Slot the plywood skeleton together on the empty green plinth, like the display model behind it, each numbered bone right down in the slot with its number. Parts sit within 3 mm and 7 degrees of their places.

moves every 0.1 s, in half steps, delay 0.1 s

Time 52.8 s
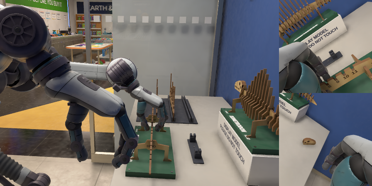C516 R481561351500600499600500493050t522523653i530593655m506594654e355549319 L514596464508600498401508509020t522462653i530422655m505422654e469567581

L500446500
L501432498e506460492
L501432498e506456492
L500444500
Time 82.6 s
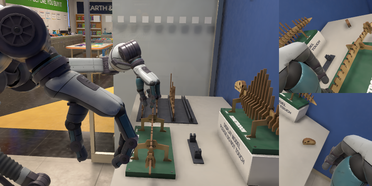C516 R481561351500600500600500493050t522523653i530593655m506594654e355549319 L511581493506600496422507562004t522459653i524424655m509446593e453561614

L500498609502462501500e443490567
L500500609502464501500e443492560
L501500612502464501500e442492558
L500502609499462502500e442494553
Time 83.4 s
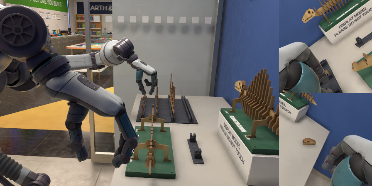C516 R481561351500600499600500493050t522523653i530593655m506594654e355549319 L511580541507600499401507512004t522459653i524424655m509446593e427558641

L502502610500466500500e440488537
L502502610500472500500
L500502611502480501500
L500506611502490501500
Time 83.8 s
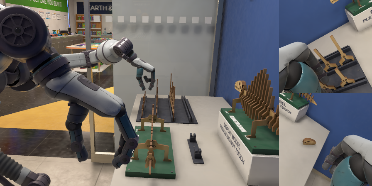C516 R481561351500600499600500493050t522523653i530593655m506594654e355549319 L511581565507600499401506489004t522459653i524424655m509446593e413556650

L501508612
L501508612
L500510609
L500512609
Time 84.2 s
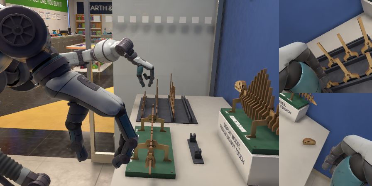C516 R481561351500600499600500493050t522523653i530593655m506594654e355549319 L511583590506600500401506486004t522459653i524424655m509446593e396555657

L500516609
L500520609
L498526608
L498534604
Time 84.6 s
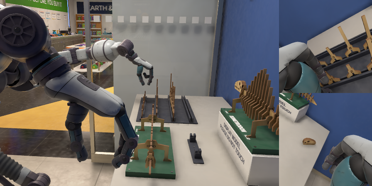C516 R481561351500600499600500493050t522523653i530593655m506594654e355549319 L511586613506600500401506486004t522459653i524424655m509446593e382553661

L500542596
L501550572
L501554548
L500550524
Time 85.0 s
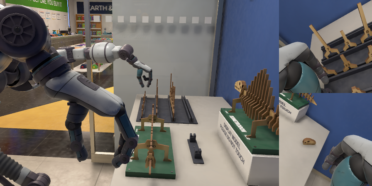C516 R481561351500600499600500493050t522523653i530593655m506594654e355549319 L511596631506600500401506486004t522459653i524424655m509446593e373551663

L500540509
L498534499
L498526499
L500516500
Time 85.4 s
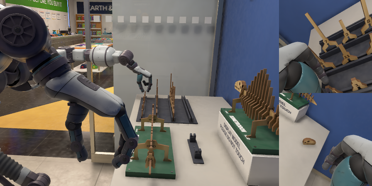C516 R481561351500600499600500493050t522523653i530593655m506594654e355549319 L511604633507600500401507486004t522459653i524424655m509446593e371551663

L500508500
hold
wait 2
Lt500497500i500504500
L501498498t500495500i501506500
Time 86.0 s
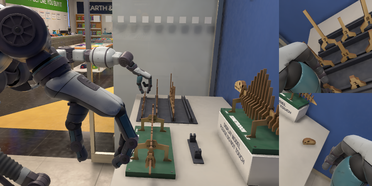C516 R481561351500600499600500493050t522523653i530593655m506594654e355549319 L511606633507600501401507486004t522459653i524424655m509446593e371551663

hold
Lt500496500i501506500
Lt499496500i500506500
Lt499500500i500504500
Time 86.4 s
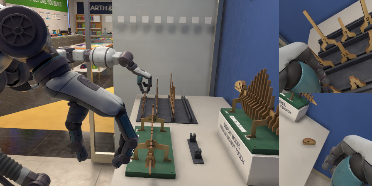C516 R481561351500600499600500493050t522523653i530593655m506594654e355549319 L511606633507600501401507486000t522455653i525430655m509446593e371551663

Lt500497499i500504498m500500499
Lt501493497i501507496m500500496
L502500501t502490497i501506497
L500498500t502487497i502508497m500500496
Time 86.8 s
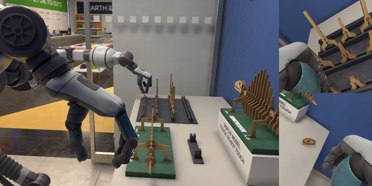C516 R481561351500600499600500493050t522523653i530593655m506594654e355549319 L511606633507600501401507486000t521456654i525434655m509446592e371551663

L500492500i502510498m500500496
L500486500t501490498m500500496
L500478500i501512496m500500496
L500472500
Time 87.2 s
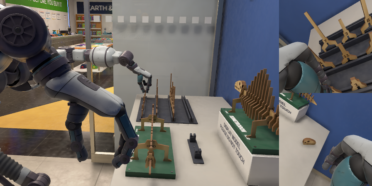C516 R481561351500600499600500493050t522523653i530593655m506594654e355549319 L511604633507600500401507486000t521453653i525432656m509446586e371551663

L499460497m500500496
L500444491500504500500
L500434476500508500500t502490497m500500496
L501432459499514502500
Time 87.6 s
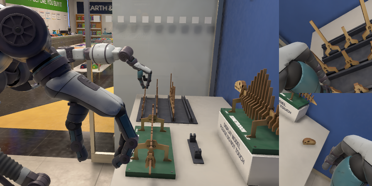C516 R481561351500600499600500493050t522523653i530593655m506594654e355549319 L511595632507600500401507487000t521453654i525433656m509446582e372550663

L500436439499522502500m500499498
L501440422500530500500
L502448411500534500500
Re500502500 L501458402500536500500e543502492
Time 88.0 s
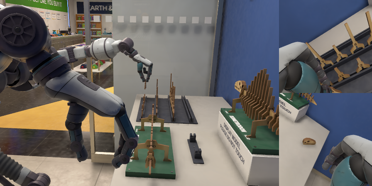C516 R481561351500600499600500493050t522523653i530593655m506594654e355549319 L511581620507600499400507503000t521453654i525432656m509445579e376551662

L501464398498536499500e545500491
L500468395497536501500e551504487
L500478395499536502500e557506485
L501480393500536500500e560504483
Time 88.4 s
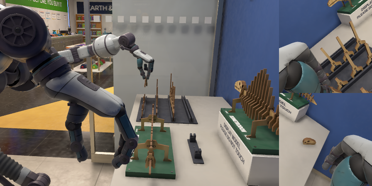C516 R481561351500600499600500493050t522523653i530593655m506594654e355549319 L511574601507600498404507525000t521453654i525432656m509445579e386552660

L501484393497536501500e561508481
L501486393497534501500e568506475
L501488393497534501500e566506474
L502490392498536499500e570506469
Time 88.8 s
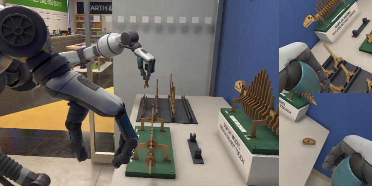C516 R481561351500600499600500493050t522523653i530593655m506594654e355549319 L511569575506600496415507553000t521453654i525432656m509445579e400553656

L501492393498536499500e575508463
L501492393500536500500e577508459
L501494393499536502500e576508457
L500496391497536501500e575506452
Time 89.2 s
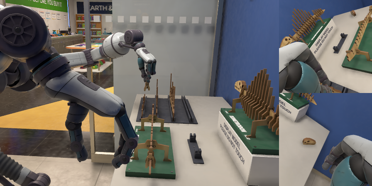C516 R481561351500600499600500493050t522523653i530593655m506594654e355550319 L511567552505600495433507573000t521453654i525432656m509445579e416555648

L500498391498534499500
L501498393498534499500
L501498393500536500500t503490497i502510497m500499500
L501500393500536500500e573504432
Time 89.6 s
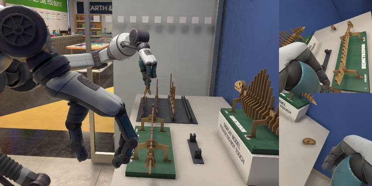C516 R481561351500600499600500493050t522523653i530593655m506594654e355550319 L511567531504600493451508587000t521453654i525432656m509445579e433556636

L500500391498534499500e571502426
L499500393498532499500e569504421
L499502393500528500500e566504418
L502500392498520499500e559502421
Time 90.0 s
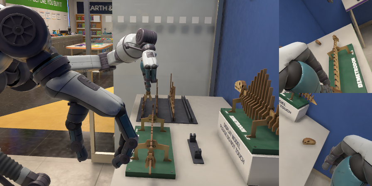C516 R481561351500600499600500493050t522523653i530593655m506594654e355549319 L511566505501600492479508597000t521453654i525432656m509444579e449557620

L500502391498512499500e554498421
L499502393e545496426
L499504393e542492424
L499504393e538492423
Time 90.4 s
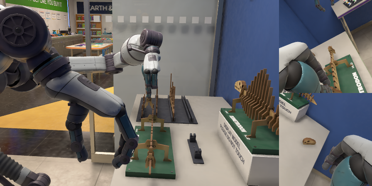C516 R481561351500600499600500493050t522523653i530593655m506594654e355549319 L511567481500600492489508599000t521453654i525432656m509444579e461557603

L499510393e537494420
L502508392e533496419
L501512393e531498415
L501514393e527496414
